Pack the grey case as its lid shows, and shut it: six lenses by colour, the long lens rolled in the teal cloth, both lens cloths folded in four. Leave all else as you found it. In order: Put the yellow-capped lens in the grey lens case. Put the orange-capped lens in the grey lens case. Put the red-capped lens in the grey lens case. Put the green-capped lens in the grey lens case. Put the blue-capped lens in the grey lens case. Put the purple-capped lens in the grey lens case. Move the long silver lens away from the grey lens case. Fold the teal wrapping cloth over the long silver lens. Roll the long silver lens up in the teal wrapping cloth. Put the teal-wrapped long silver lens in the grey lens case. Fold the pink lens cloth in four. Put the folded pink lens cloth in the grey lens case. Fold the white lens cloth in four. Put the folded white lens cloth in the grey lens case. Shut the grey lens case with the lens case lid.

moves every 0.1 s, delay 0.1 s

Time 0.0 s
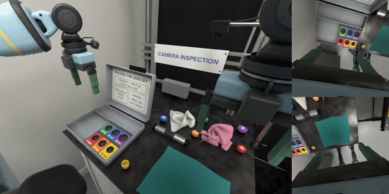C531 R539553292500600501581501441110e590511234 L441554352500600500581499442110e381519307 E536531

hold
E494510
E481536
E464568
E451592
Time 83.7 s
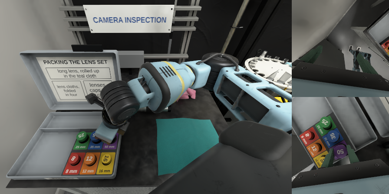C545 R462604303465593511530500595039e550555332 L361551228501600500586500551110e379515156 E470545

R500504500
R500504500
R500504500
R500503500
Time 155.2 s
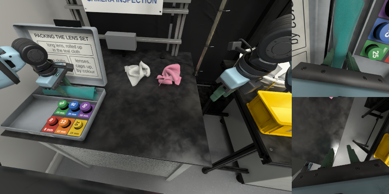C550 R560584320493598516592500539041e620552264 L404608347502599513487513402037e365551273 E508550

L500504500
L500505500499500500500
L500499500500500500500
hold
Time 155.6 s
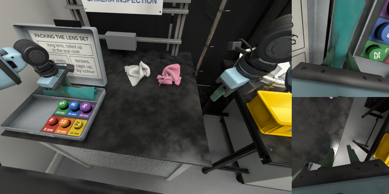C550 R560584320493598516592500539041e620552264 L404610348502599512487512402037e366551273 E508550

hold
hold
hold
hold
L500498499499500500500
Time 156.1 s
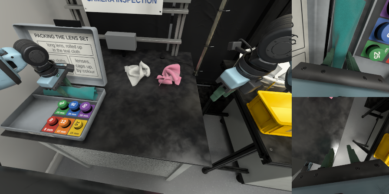C550 R560584320493598516592500539041e620552264 L404609347502599512487512402037e366551273 E508550

L500496499
L500493499499500501500
L500491497499500501500
L500491495498500500500
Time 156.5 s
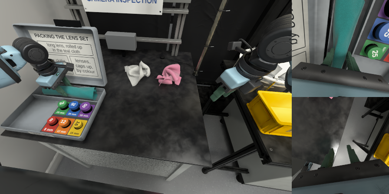C550 R560584320493598516592500539041e620552264 L404607346501600510487510401037e366551273 E508550

L499491494497500500500
L499492494497500501500
L500494494498500500500
L500496496498500500500
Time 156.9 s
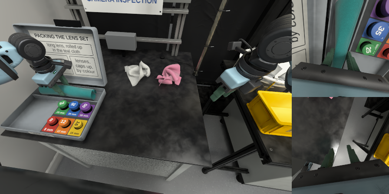C550 R560584320493598516592500539041e620552264 L404604344501600506487506401037e365550273 E508550

L499497498
L500498499
hold
hold
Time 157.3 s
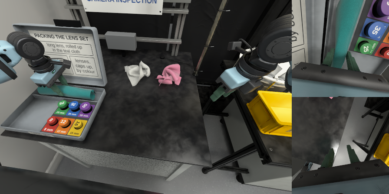C550 R560584320493598516592500539041e620552264 L404604343500600505487505401037e365550273 E508550

hold
L500500500
L500501501
L500502502501500500500
L500504503
L501505503502500500500
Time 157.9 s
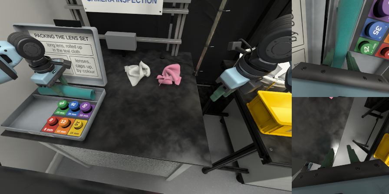C550 R560584320493598516592500539041e620552264 L404605344500600506487506401037e365550273 E508550

L501504504
L500504504502500499500
L501504504502500499500
L501503504502500500500
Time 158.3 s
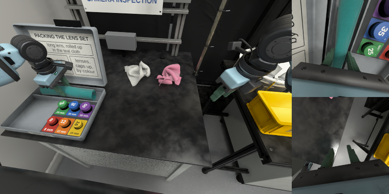C550 R560584320493598516592500539041e620552264 L404607346501600508487508401037e366551273 E508550

L501503505502500500500
L500503505502500500500
L500503504502500500500
hold
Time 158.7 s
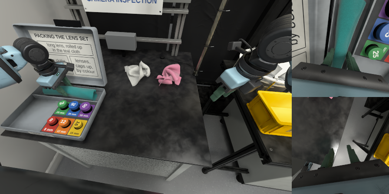C550 R560584320493598516592500539041e620552264 L404609348501599511487511401037e366552274 E508550

L500501501
hold
hold
hold
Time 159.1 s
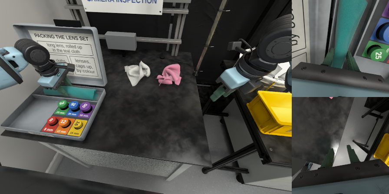C550 R560584320493598516592500539041e620552264 L404609348501599512487512402037e366552274 E508550

hold
L501500500
L501501500
L500502500
L500502500
L500499500
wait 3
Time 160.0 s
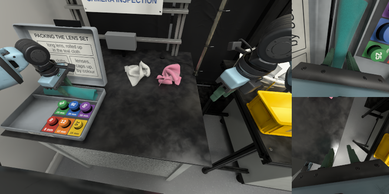C550 R560584320493598516592500539041e620552264 L404610348501599512487512402037e366552274 E508550

hold
hold
L500500499500500500510
L500500498500500500512
hold
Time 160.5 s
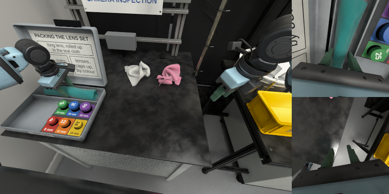C550 R560584320493598516592500539041e620552264 L404610348501599512487512402049e366552274 E508550

L499500499
hold
L500500499
hold
hold
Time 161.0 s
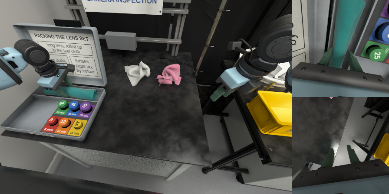C550 R560584320493598516592500539041e620552264 L404610347501599512487512402049e366552273 E508550

hold
L500497500
L500493499
L500487499
L500482498
L501479496
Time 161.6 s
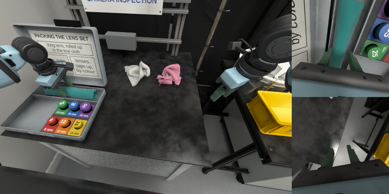C550 R560584320493598516592500539041e620552264 L404605347501599512487512402049e365550273 E508550

L502479494499499500500
L504480491498498500500
L505482487498497500500
L506483486498496500500
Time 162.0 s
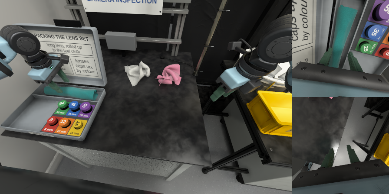C550 R560584320493598516592500539041e620552264 L405597344501599510489510401049e364548272 E508550

L506483486497496500500
L506485487497497499500
L505487489498498499500
L504491492498498500500
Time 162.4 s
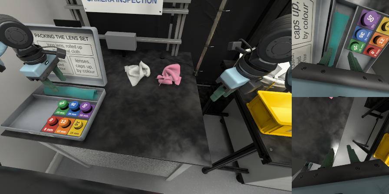C550 R560584320493598516592500539041e620552264 L408590338501600507495507400049e364546271 E508550

L503495495
L502498498
L500499500
hold
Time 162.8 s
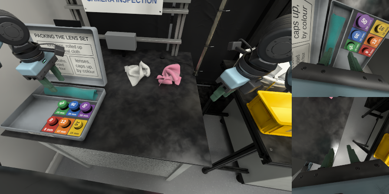C550 R560584320493598516592500539041e620552264 L409588336501600506496506400049e364546271 E508550

hold
hold
R496501503501502500497 L505500499500499499500
R490503508503504501500 L510499498499498498497
R482506514506507502500 L518499495498496496500
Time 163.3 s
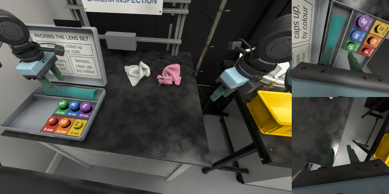C550 R559584321494598517593500537038e619552265 L410587336502600505497506400049e364546272 E508550

R475508519508509502497 L525499493498495495500e504498506
R471509522509511502500 L529499493499494494500
R470509523510512502497 L531498493498494493500
R470509524511512502500 L531498493498494493494
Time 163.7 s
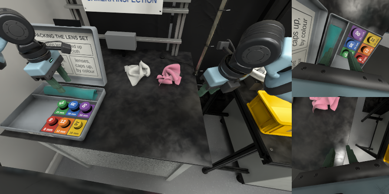C550 R548587329494595530597499523032e611555272 L421586333509600504505503400046e366545275 E508550

R471510524510512502500 L531499494498493493492
R471511525509510502500e474506517 L533499495499494493500
R471512526508509501497e473505516 L534499497500494494500
R471513526507508500500e470506516 L534499498501494494500
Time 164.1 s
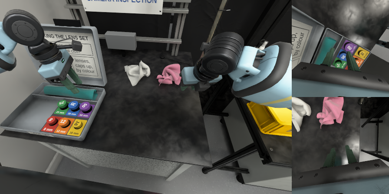C550 R535592340498590543600500506029e600559279 L435586331519598503515500401038e369547279 E508550

R472515526506507500500e469507515 L534500498501494494500
R472514526507507500500 L534499499501494494500
R473514526507507500500 L534499499501494494497
R475513524506506500500 L531500499501495494500
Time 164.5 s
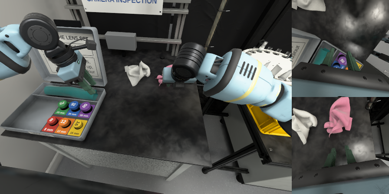C550 R523598351503586552600500495029e586562285 L450586331526596507524500403038e374549284 E508550

R479511520505505500500 L527500499502496495500
R485507514504504500500 L519499500501497496500
R491505508502503500500 L511499500500498497500
R496502504 L505500500
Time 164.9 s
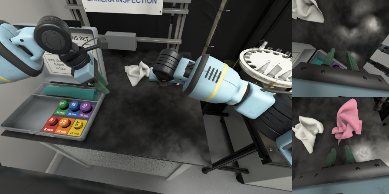C550 R514602358507582557599500488029e576564288 L460586330532594509530500404035e377550287 E508550

R499501501 L502500500
hold
hold
hold
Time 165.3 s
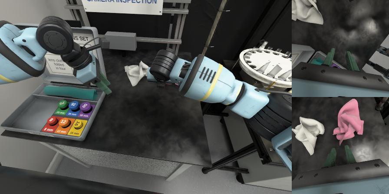C550 R514603359507582557599500487029e576564288 L461586330533594510530499405035e378550287 E508550

R500502502498500500500
R500504503495501501497
R500507506491501501500
R500510509488502502500
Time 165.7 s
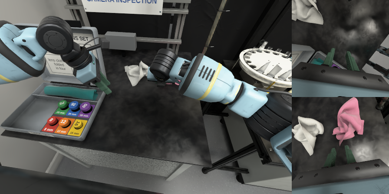C550 R514604360507585552599500486026e573564288 L461586331533594510530499405035e378550287 E508550

R499511510485502503497
R499512510485502503496
R500512509487502502500
R500513508490501501500
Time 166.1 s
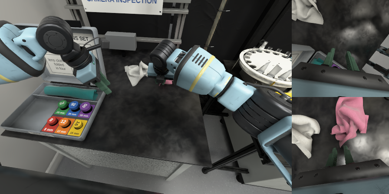C550 R514609364505594532599500483022e562562290 L461586330533594510530499405035e378550287 E508550

R500512507495501501500
R501511505
R501509503
R501506503
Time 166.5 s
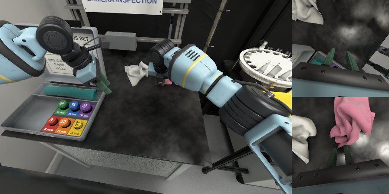C550 R514615366505597526598500482022e557562290 L461586331533594510530499405035e378550287 E508550

hold
hold
hold
R500500500500500500478
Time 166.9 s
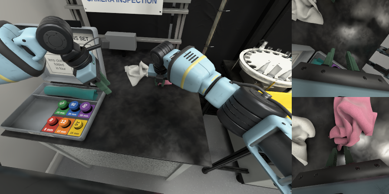C550 R514616367505596526598500482022e557562290 L461586331533594510530499405035e378550287 E508550

hold
hold
hold
hold
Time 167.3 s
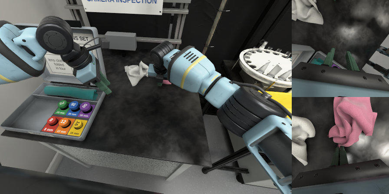C550 R514616367505596526598500482002e557562290 L461586330533594510530499405035e378550287 E508550

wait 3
R501494499 L500500499501500500500
R501487499 L501499499501501499500
R502476498e507487503 L502498499501502498500
R503468497e509483503 L502498498501503497500
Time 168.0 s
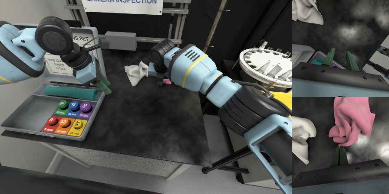C550 R514612367505596526598500482002e558560291 L461585330534593510529500404035e377550286 E508550

R504463496e509482503 L503498497501504496500
R503461495e509482502 L503498497501504496500
R503463493501497500500 L503498497501504496500
R503466491502493501500 L503497497501504496500
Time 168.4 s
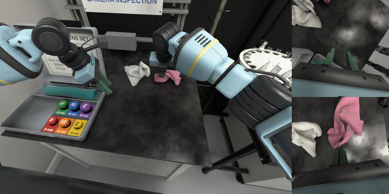C550 R516595365505596526598500482002e563552292 L463585329539591510524500403035e376551285 E508550

R504471490504488501500 L504497497501503497500
R503474490505485501500 L504498497501503497500
R502475488506484501500 L504498497500504497500
R502475487506484501500 L503498498500504496500
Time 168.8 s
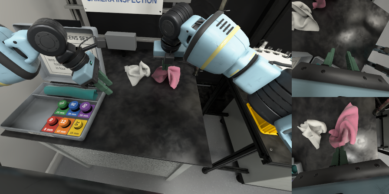C550 R517583361498594533600502501002e574550290 L464583328545589509518501402035e375552284 E508550

R503476487506484500500 L503497498500503496500
R503476487506484501500 L503497497501503497500
R502476486506484501500e522493494 L504497497501503497500e498497498
R502475486506484501500 L505498497500503497500
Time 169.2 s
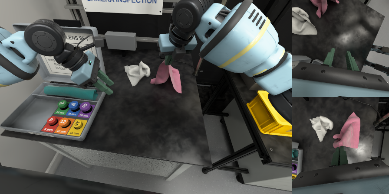C550 R518572355488591540597502525002e584548288 L466582327550587507513501401035e374552283 E508550

R502476485506484501500 L505497497500504497500
R503478484506484501500 L505497498501504496500
R503480484505484502500 L504497498500503496500
R503481483503484503500 L504497497500503497500
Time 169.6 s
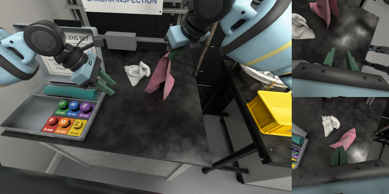C550 R520561349476586545588500547002e592547285 L468581326554584505508501400035e374552283 E508550

R503483482502483504500 L505497498500503497500
R503483481503483504500 L505497498500504497500
R503484480503484504500 L505498498500503497500
R503484480503484504500 L505497498500503497500
